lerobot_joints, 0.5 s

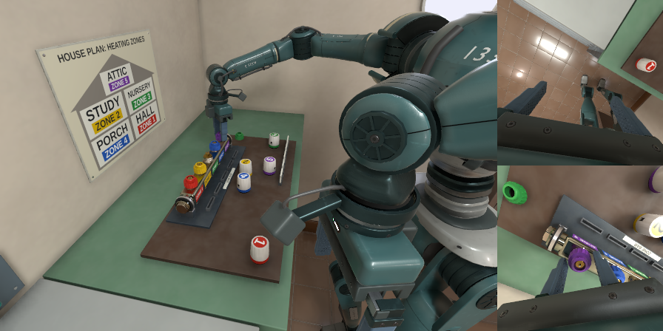R joints 89 55 -106 70 -84 74 -12, 530 -413 105, 0 0 -100, -46 89 0, 45. L joints -32 130 28 123 -67 64 -132, 370 270 236, 0 0 -100, 0 -100 0, 110. Torso joints 489. Base. Camera 488 437 520, -6 -84 -54, -100 7 0
{"right_j1.pos": 89.2, "right_j2.pos": 54.5, "right_j3.pos": -106.4, "right_j4.pos": 70.5, "right_j5.pos": -84.4, "right_j6.pos": 73.6, "right_j7.pos": -12.4, "right_grip.pos": 40, "left_j1.pos": -32.2, "left_j2.pos": 129.6, "left_j3.pos": 27.9, "left_j4.pos": 123.3, "left_j5.pos": -66.6, "left_j6.pos": 64.2, "left_j7.pos": -131.7, "left_grip.pos": 100, "t1.pos": 488.8, "forward.pos": 0.0, "left.pos": 0.0, "turn_left.pos": 0.0}

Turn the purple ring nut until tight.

{"right_j1.pos": 88.7, "right_j2.pos": 54.6, "right_j3.pos": -105.3, "right_j4.pos": 70.3, "right_j5.pos": -84.9, "right_j6.pos": 74.3, "right_j7.pos": -77.4, "right_grip.pos": 40, "left_j1.pos": -32.1, "left_j2.pos": 129.6, "left_j3.pos": 27.9, "left_j4.pos": 123.3, "left_j5.pos": -66.4, "left_j6.pos": 64.3, "left_j7.pos": -131.7, "left_grip.pos": 100, "t1.pos": 487.6, "forward.pos": 0.0, "left.pos": -0.1, "turn_left.pos": 0.0}
